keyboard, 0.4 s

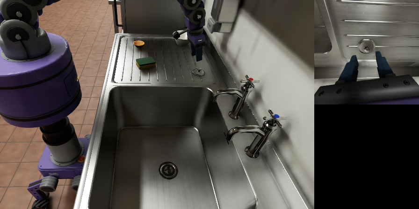R 223 472 871, 25 97 7, -27 0 96, 44. Base. Camera 1472, 4 68 73, 100 -5 0

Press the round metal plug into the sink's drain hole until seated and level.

> d19 f27 w19 l1
